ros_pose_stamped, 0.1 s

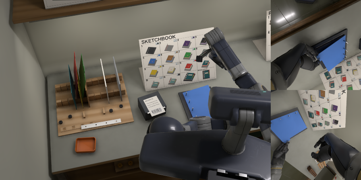R 622 18 289, -10 -65 -75, 73 47 -50, 9, tips 15 30 124, 15 64 126, 6 44 74, -10 40 66, -21 39 60. L 540 -33 57, 72 67 -18, 22 4 98, 6, tips 17 -38 123, 20 -61 124, 2 -56 124, -10 -40 66, -22 -39 59. Base. Camera -494 141 1422, 61 18 -77, 23 -97 -4
right_pose: {position: {x: 0.6216, y: 0.0179, z: 0.2894}, orientation: {x: 0.387, y: 0.852, z: -0.338, w: 0.096}}
right_gripper: {position: 0.0091}
right_thumb: {thumb_x: 0.0149, thumb_y: 0.0296, thumb_z: 0.1242}
right_index: {index_x: 0.0152, index_y: 0.0636, index_z: 0.1255}
right_middle: {middle_x: 0.0064, middle_y: 0.0438, middle_z: 0.0741}
right_ring: {ring_x: -0.0096, ring_y: 0.0400, ring_z: 0.0662}
right_little: {little_x: -0.0213, little_y: 0.0393, little_z: 0.0596}
left_pose: {position: {x: 0.5395, y: -0.0332, z: 0.0574}, orientation: {x: 0.348, y: 0.686, z: 0.601, w: 0.217}}
left_gripper: {position: 0.0059}
left_thumb: {thumb_x: 0.0170, thumb_y: -0.0380, thumb_z: 0.1230}
left_index: {index_x: 0.0201, index_y: -0.0614, index_z: 0.1243}
left_middle: {middle_x: 0.0018, middle_y: -0.0563, middle_z: 0.1241}
left_ring: {ring_x: -0.0097, ring_y: -0.0404, ring_z: 0.0658}
left_little: {little_x: -0.0215, little_y: -0.0388, little_z: 0.0593}
base: {forward: 0.0000, left: 0.0000, turn_left: 0.000}

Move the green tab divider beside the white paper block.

right_pose: {position: {x: 0.6213, y: 0.0177, z: 0.2896}, orientation: {x: 0.387, y: 0.852, z: -0.338, w: 0.096}}
right_thumb: {thumb_x: 0.0149, thumb_y: 0.0299, thumb_z: 0.1242}
right_index: {index_x: 0.0155, index_y: 0.0637, index_z: 0.1257}
right_middle: {middle_x: 0.0064, middle_y: 0.0437, middle_z: 0.0741}
right_ring: {ring_x: -0.0096, ring_y: 0.0400, ring_z: 0.0658}
right_little: {little_x: -0.0211, little_y: 0.0393, little_z: 0.0597}
left_pose: {position: {x: 0.5182, y: -0.0481, z: 0.0628}, orientation: {x: 0.355, y: 0.683, z: 0.599, w: 0.222}}
left_thumb: {thumb_x: 0.0169, thumb_y: -0.0379, thumb_z: 0.1227}
left_index: {index_x: 0.0200, index_y: -0.0612, index_z: 0.1242}
left_middle: {middle_x: 0.0019, middle_y: -0.0562, middle_z: 0.1239}
left_ring: {ring_x: -0.0098, ring_y: -0.0404, ring_z: 0.0659}
left_little: {little_x: -0.0208, little_y: -0.0395, little_z: 0.0594}
base: {forward: 0.0001, left: -0.0002, turn_left: 0.000}
